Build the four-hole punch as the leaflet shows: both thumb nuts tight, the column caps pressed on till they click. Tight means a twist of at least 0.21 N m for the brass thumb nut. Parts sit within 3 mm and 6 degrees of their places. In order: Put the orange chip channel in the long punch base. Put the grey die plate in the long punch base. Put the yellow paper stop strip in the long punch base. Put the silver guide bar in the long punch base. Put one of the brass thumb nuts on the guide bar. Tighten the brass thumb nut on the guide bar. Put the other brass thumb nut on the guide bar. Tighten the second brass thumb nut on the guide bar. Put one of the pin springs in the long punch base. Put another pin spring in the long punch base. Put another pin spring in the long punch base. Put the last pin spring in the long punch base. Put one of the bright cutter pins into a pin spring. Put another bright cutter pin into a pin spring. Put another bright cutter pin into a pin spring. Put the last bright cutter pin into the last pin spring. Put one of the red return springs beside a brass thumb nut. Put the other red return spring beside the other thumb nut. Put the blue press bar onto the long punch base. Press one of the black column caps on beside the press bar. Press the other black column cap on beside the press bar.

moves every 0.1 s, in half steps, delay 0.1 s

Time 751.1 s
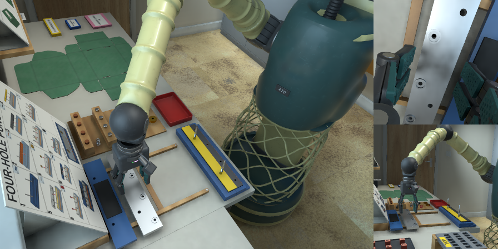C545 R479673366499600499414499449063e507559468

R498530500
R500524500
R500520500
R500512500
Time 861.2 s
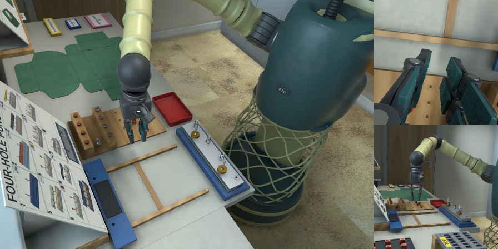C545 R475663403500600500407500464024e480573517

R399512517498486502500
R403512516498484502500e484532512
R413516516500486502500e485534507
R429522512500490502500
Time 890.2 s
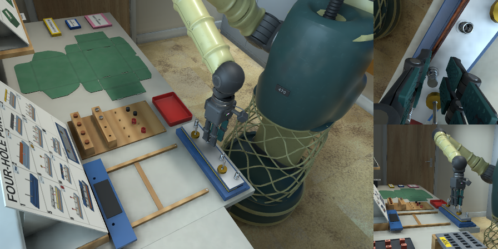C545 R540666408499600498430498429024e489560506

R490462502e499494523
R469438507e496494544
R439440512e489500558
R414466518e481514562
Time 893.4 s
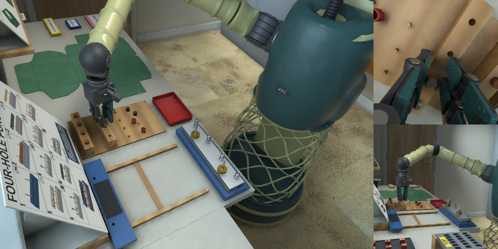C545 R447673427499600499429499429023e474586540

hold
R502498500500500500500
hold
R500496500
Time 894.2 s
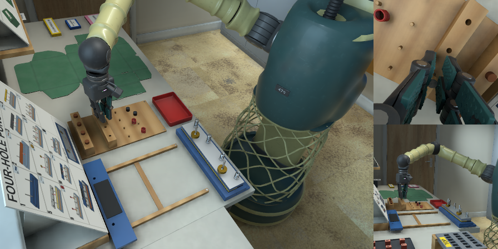C545 R447667427499600499429499429012e475584540

R536452488e508480498
R570462476
R593478466
R599486465e510474473
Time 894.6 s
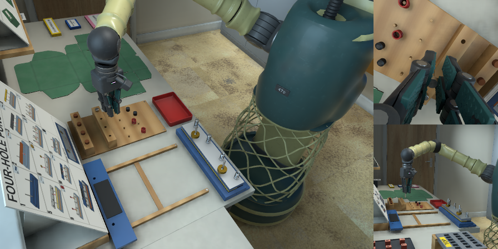C545 R457658424498600499429498429012e476579540

R601494465e507480470
R601496465e509480467
R601496465e512476462
R601496465e513476458
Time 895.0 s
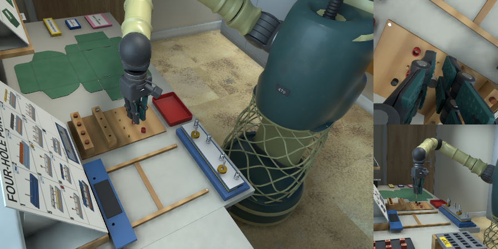C545 R479657416498600499429498429012e479574533

R601494465e514474456
R601496465e516474451
R601496465e519474448
R601496465e521476446
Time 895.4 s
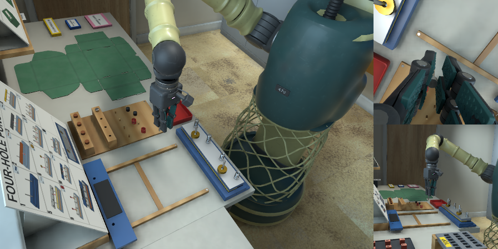C545 R501656408498600499429498429012e482568523

R601494467e522476444
R601494465e525474441
R601496465e529476438
R599496465e530478436
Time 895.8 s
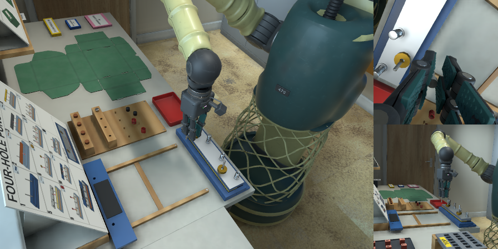C545 R523655400498600499430498429012e488562510

R599496465e531478438
R595498468e535480437
R580506474e528488444
R561512478
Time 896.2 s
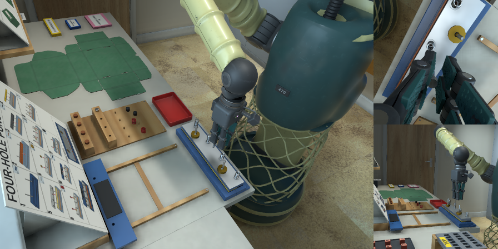C545 R544654393499600499430498429012e495557496

R530510489
hold
R500498500
hold
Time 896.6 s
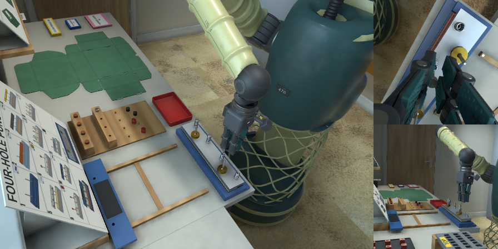C545 R550656391499600499430499429012e498556490

R500502500
R500512500
R498522500
R498528498
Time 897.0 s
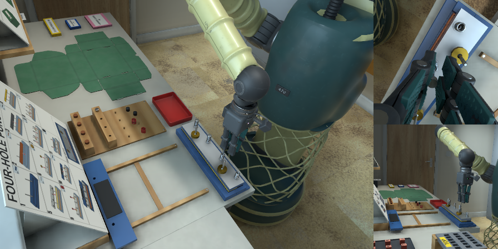C545 R550657391499600499430499429012e498556489

R500528500
R500526500
R500524500e492516494
R500520500e491514496
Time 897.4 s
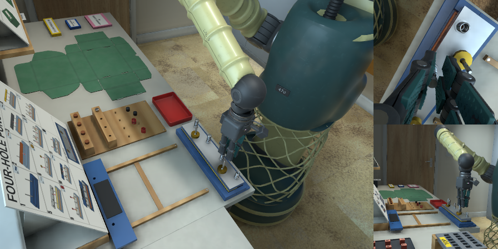C545 R550664391499600499430499429012e498558487

R500514500e495508497
Re500502498
R500502500
hold
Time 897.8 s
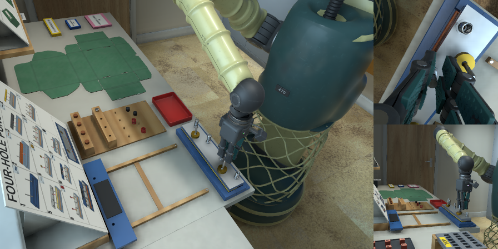C545 R550666391499600499430499429012e497560486

hold
R500500500500500500515
R500500500500500500511
hold
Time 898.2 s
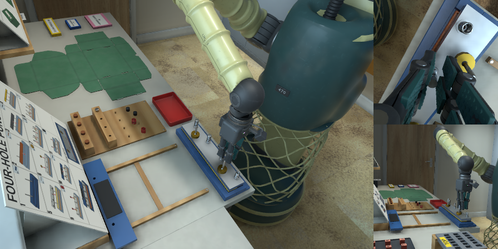C545 R550666391499600499430499429020e497560486

hold
R502498500
R502488500
R495478503
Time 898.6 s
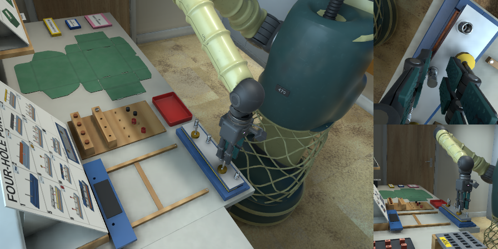C545 R550666391499600499430499429023e497560486

R467472516
R434474527
R414482536e463514572
R406494538e460522575
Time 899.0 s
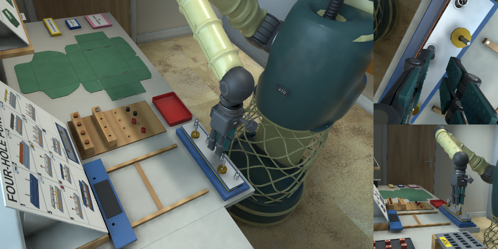C545 R540660395499600499430499429023e495558494

R404502538e465522572
R407502540e469522571
R405500540e472524568
R404500538e476522567
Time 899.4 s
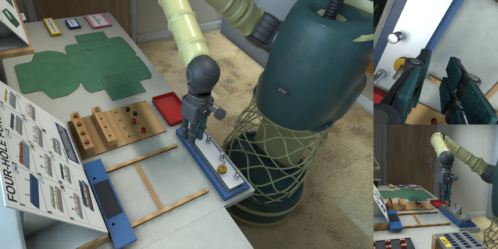C545 R519660404500600499430499429023e486564510

R406502538e480522564
R407502540e481524562
R406500538e483524559
R406500538e486524555
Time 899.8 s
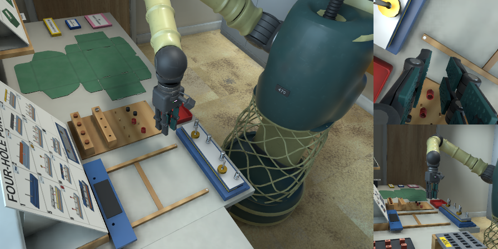C545 R498661413500600499429499429023e481569525

R406502538e487524552
R405502540e489522550
R405500540e492522545
R406500538e493522541
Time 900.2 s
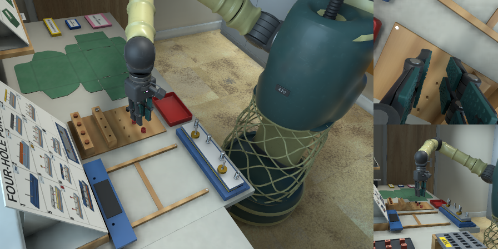C545 R477661422500600499429499429023e478575537

R406500538e492524537
R408500537
R406502538
R412504537
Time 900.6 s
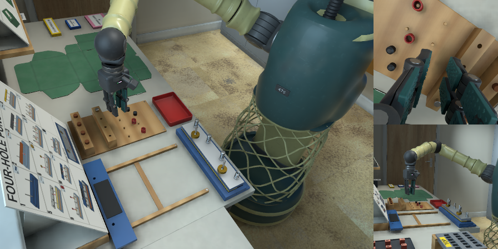C545 R456662430500600499429499429023e476580545

R427510529e494522518
R445514521
R470510511
hold
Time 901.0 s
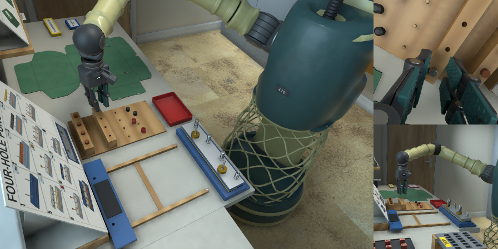C545 R441664437500600499429499429023e475584549

hold
hold
R504522499
R504540499
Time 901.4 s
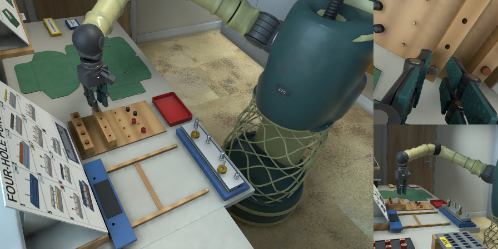C545 R441665437499600499429499429023e475585549

R504542499
R502530500
R502516500
hold
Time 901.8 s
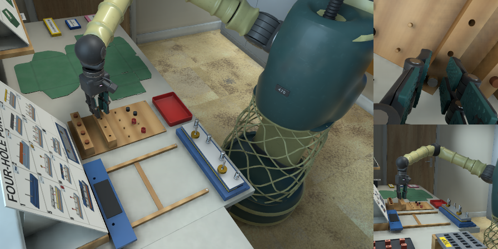C545 R441673437499600500429499429023e474587548

hold
hold
R500498500500500500476
hold
R502500500
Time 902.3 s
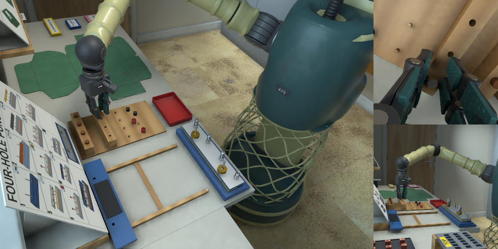C545 R441673437499600499429499429017e474587548

hold
R502488500
R502470500e502496508
R502452500
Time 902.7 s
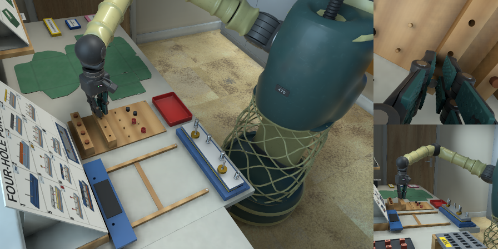C545 R441671437499600499429499429012e474586548

R500444500
R518446490
R550454474
R575466462e508476480
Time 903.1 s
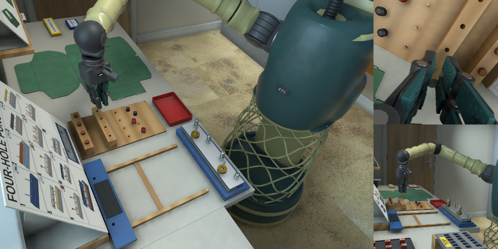C545 R444660435499600499429499429012e476583549

R586478454e506480472
R590488453e506478464
R590490453e508476461
R592490452e509474457
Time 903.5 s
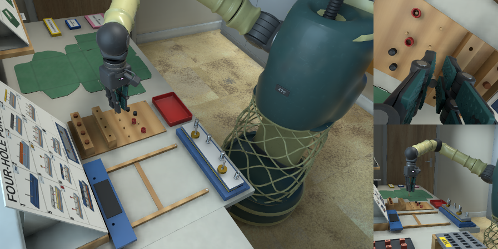C545 R463656425498600500429499429012e478577543

R592492452e510474455
R591492450e512474452
R590490453e513476450
R590490453e515474447
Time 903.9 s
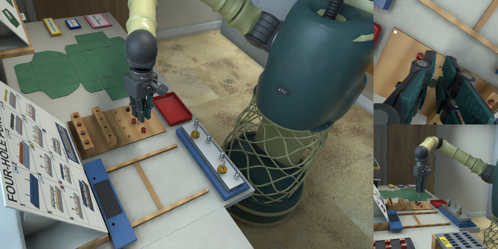C545 R483654415499600499429499429012e480571533

R592490452e516474445
R592490452e520474442
R590490453e521476440
R589490451e523476437
